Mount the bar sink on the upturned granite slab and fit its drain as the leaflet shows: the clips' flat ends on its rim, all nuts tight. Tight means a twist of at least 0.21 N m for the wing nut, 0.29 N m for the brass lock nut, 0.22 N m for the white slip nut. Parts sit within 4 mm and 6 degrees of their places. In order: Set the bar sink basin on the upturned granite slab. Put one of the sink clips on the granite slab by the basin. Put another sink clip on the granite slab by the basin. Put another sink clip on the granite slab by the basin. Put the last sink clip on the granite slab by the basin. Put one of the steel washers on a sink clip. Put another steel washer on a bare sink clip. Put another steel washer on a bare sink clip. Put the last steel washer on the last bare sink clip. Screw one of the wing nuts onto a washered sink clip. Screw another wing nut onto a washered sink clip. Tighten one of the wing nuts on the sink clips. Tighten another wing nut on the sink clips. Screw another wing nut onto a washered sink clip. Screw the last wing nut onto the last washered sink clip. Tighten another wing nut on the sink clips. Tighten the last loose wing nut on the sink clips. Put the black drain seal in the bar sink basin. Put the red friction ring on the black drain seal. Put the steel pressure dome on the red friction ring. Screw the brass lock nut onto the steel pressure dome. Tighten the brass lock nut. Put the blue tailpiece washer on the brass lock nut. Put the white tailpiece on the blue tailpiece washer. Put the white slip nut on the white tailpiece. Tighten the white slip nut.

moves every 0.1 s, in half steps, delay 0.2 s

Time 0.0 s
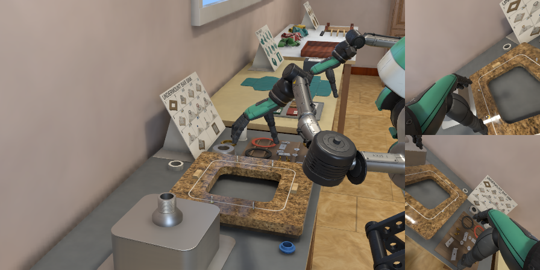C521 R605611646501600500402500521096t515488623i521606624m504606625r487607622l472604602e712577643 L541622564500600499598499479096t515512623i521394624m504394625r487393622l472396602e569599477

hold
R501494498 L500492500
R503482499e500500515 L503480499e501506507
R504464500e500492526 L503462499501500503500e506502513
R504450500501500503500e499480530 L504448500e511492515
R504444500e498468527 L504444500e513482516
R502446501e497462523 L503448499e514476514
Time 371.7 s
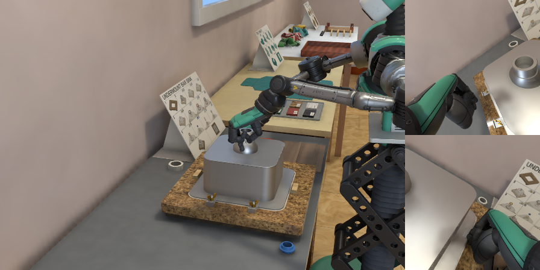C521 R533666633495597476403500522000t521543581i518542623m506544575r490540566l477539560e612603706 L530626556500600500597500477000t522456581i517452625m506457575r490460566l478462560e623577499

R486500518
R491500522i499504501
R494500526
R498500525i499505502
R503500525i498506502
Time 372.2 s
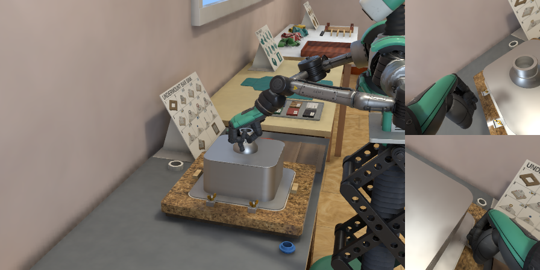C521 R531666636495597476402500522000t521543581i518543623m506544575r490540566l477539560e612603707 L530626556500600500597500477000t522456581i517452625m506457575r490460566l478462560e623577499

R509502525i498507502
R513502527i498508502
R514504523
R515506521i498510503
R513508520i498508502e504494512
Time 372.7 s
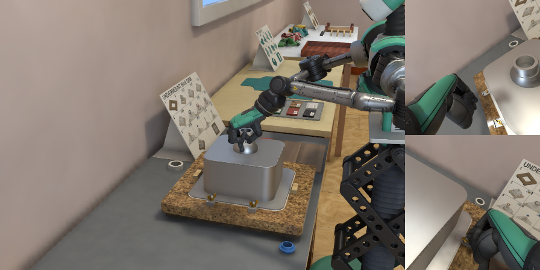C521 R533665638494597475402500522000t521544580i518545623m506544575r490540566l477539560e614603710 L530626555500600500597500477000t522456581i517452625m506457575r490460566l478462560e623577499

R511508520i498508502
R510510519
R510510519
R510512517
R510512517
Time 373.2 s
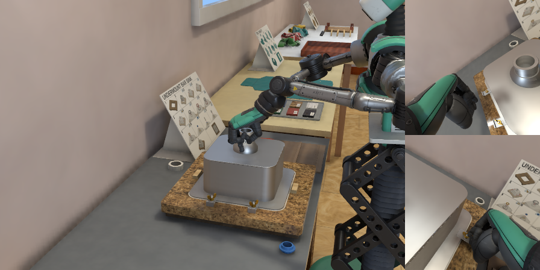C521 R535664637494597475402499521000t521544580i517551625m506544575r490540566l477539560e614602712 L530626555500600500597500477000t522456581i517452625m506457575r490460566l478462560e622577499

R511512515i499502500
R512512513i499501500
R510512513i499499500
R511514511
R510514508i499497499
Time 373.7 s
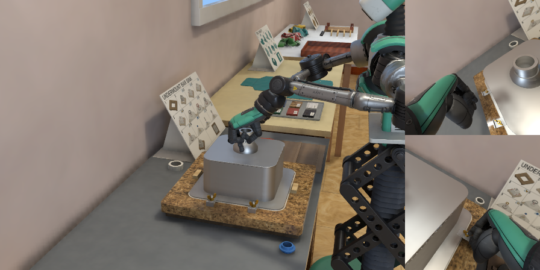C521 R536664637493597475402499522000t521544580i517554626m506544575r490540566l477539560e615602712 L530626556500600500597500477000t522456581i517452625m506457575r490460566l478462560e622577499

R510514506i500493498
R509514504i500491497
R510516502i501490497
R509516499i501489497
R509516495i501488496
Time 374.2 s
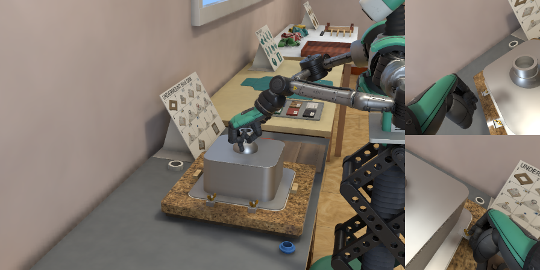C521 R536664637493597476402498522000t521544580i516556627m506544575r490540566l477539560e614602712 L530626556500600500597500476000t522456581i517452625m506457575r490460566l478462560e622577499

R508516490i502487496
R506516485i502487496
R501516481i502486495
R498514478i502486495
R494514476i502488496
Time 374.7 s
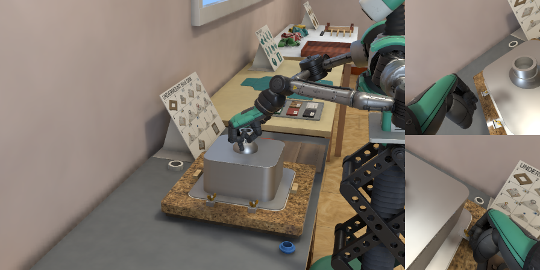C521 R536664637493597477403498523000t521544580i516553626m506544575r490540566l477539560e614603710 L530625556500600500597500476000t522456581i517452625m506457575r490460566l478462560e622577499

R493514480
R490512487i502489496
R489510489
R489510491i501493497
R489508496i500497499
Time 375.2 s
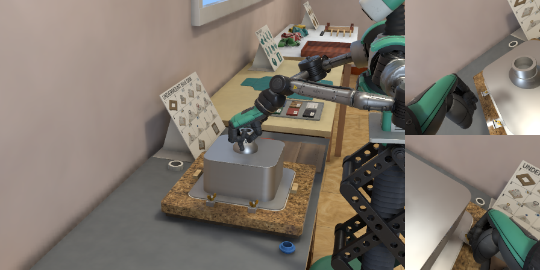C521 R532665636494597477403499523000t521544580i518543623m506544575r490540566l477539560e612603707 L530625557500600500597500476000t522456581i517452625m506457575r490460566l478462560e622577499

R493506501
R495504507i499502501
R500506511i499501501
R505502515i499501500
R509500515i499501500
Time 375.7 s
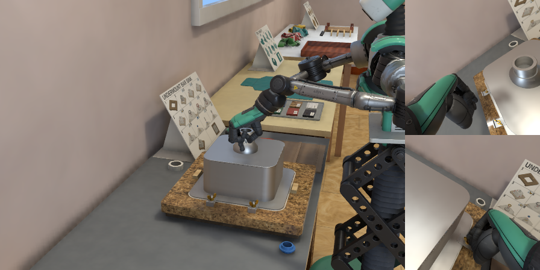C521 R530666637495597476402500522000t521543580i518543623m506544575r490540566l477539560e612603707 L530626556500600500597500477000t522456581i517452625m506457575r490460566l478462560e623577499

R508500512i499501501e503494510
R507500505i499502501
R504500501i499500500
Ri499500500
Ri499500500
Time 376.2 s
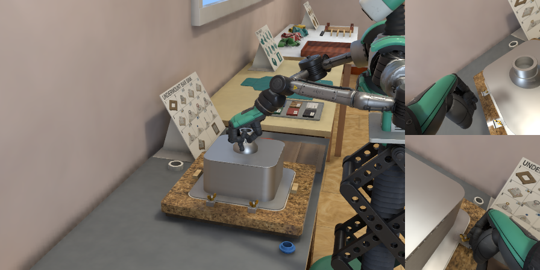C521 R532666639494597476403500522000t521544580i517546624m506544575r490540566l477539560e613602710 L530625556500600500597500477000t522456581i517452625m506457575r490460566l478462560e622577499

hold
Ri499501500
hold
R506500502
R512500507
R514500508i499502501
R510500506i499502501
Ri499501500
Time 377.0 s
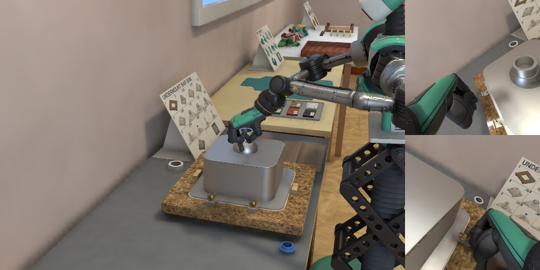C521 R533666640494597476403500522000t521544580i517548624m506544575r490540566l477539560e614602711 L530626556500600500597500477000t522456581i517452625m506457575r490460566l478462560e622577499

Ri500498499
hold
Ri499500500
hold
Ri499500500
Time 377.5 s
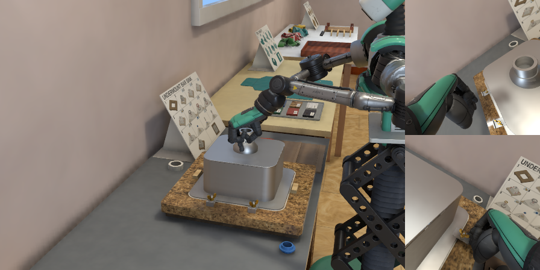C521 R534666641494597476403500523000t521544580i517548624m506544575r490540566l477539560e615603712 L530626556500600500597500477000t522456581i517452625m506457575r490460566l478462560e622577499

R507500499
R512500498i500498499
R512500498
hold
Ri500495499
